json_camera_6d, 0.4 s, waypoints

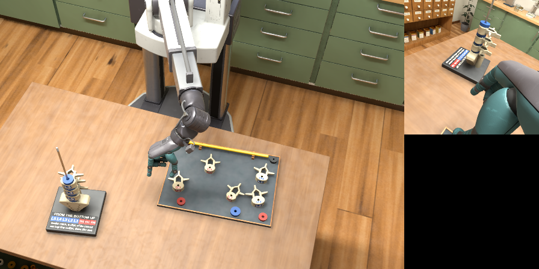R -136 127 1702, -4 84 53, -100 -4 -1, 34, tips 15 11 122, 15 84 123, 6 36 87, -9 31 78, -18 32 70. Base. Camera 1615, 3 -60 -80
{"arm": {"position": [-0.136, 0.127, 1.702], "rotation": [-0.010, 0.535, -0.845, -0.999, -0.035, -0.011], "gripper": 0.034, "thumb": [0.015, 0.011, 0.122], "index": [0.015, 0.084, 0.123], "middle": [0.006, 0.036, 0.087], "ring": [-0.009, 0.031, 0.078], "little": [-0.018, 0.032, 0.070]}, "base": [0.000, 0.000, 0.000]}

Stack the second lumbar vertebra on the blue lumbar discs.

{"arm": {"position": [0.006, 0.154, 1.729], "rotation": [0.063, 0.517, -0.854, -0.998, 0.030, -0.056], "gripper": 0.034, "thumb": [0.015, 0.011, 0.122], "index": [0.015, 0.084, 0.123], "middle": [0.006, 0.036, 0.087], "ring": [-0.009, 0.031, 0.078], "little": [-0.018, 0.033, 0.070]}, "base": [0.000, 0.000, 0.000]}
